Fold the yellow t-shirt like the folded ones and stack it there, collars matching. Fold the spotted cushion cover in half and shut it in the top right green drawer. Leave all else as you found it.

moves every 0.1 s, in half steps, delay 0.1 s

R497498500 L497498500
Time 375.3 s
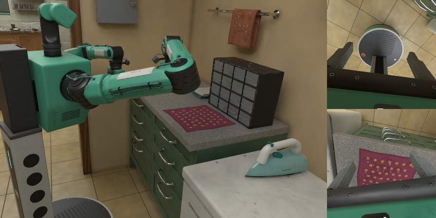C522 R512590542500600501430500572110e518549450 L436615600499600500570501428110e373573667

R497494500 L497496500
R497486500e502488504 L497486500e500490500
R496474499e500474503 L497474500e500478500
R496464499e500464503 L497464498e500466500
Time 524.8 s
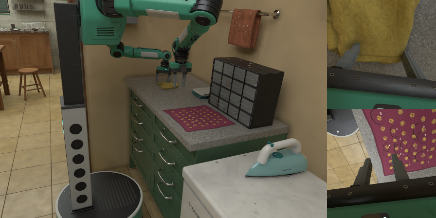C522 R525596576500600500594500534040e538497495 L502638729489599495407488464085e417573712

L494452498502500497500
L496454499502498497500
L502466494501484498500
L507480488500470500497
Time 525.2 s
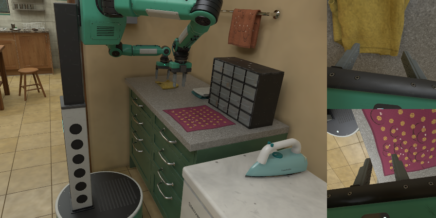C522 R525596576500600500594500534040e538497495 L501629729491600497408491462085e414572714

L509486484503464500500
L511486485503462500500
L511486485501462498500
L509486484501464498500
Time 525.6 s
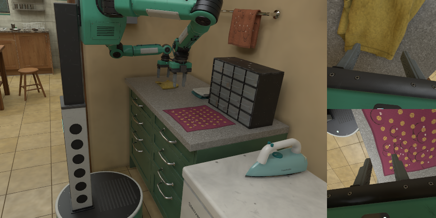C522 R525596576500600500594500534040e538497495 L504626726493600496422492438082e416574711

L509486484503464500500
L511486485503462500496
L511486485503462500500
L508486486501464498500
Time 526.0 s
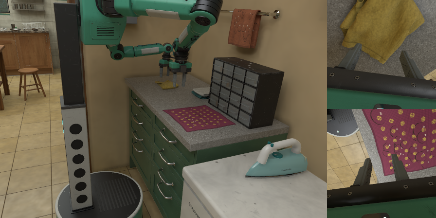C522 R525596576500600500594500534040e538497495 L506623723494600496442494419078e418576707

L508486486501464498500e517514473
L509486487503464500497
L509486484503464500500
L511486485503462500500
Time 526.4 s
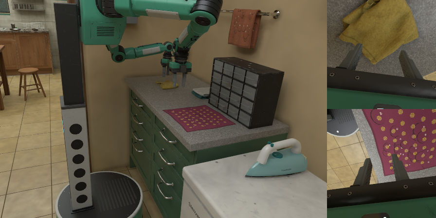C522 R525596576500600500594500534040e538497495 L509620720496600497466495406075e421579702

L509486487501462498500
L508486486501464498500
L508486486503464500500
L511486485503464500496
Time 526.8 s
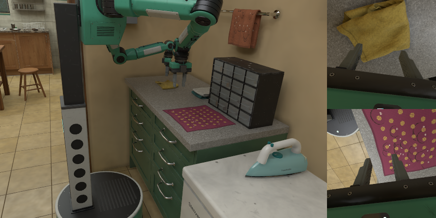C522 R525596576500600500594500534040e538497495 L511618717498600497494497400075e423581697

L511486485501464498500
L508486486501462498500
L508486486503462500500
L508488489503466500500
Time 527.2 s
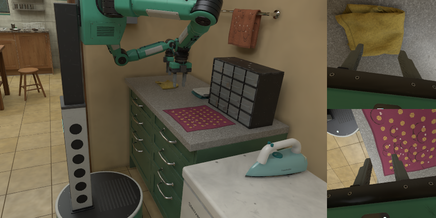C522 R525596576500600500594500534040e538497495 L514615714499600498523498403071e427583691

L505492494501480498500
hold
L497498500500500500500
hold
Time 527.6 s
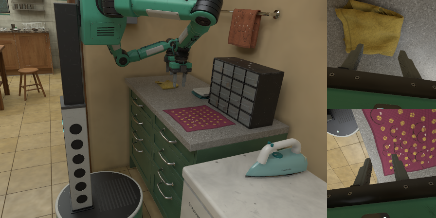C522 R525596576500600500594500534040e538497495 L515614713500600499535499406071e429584688

L495502504500500500492
L490524517
L485548531498500499494
L483560540497500498500
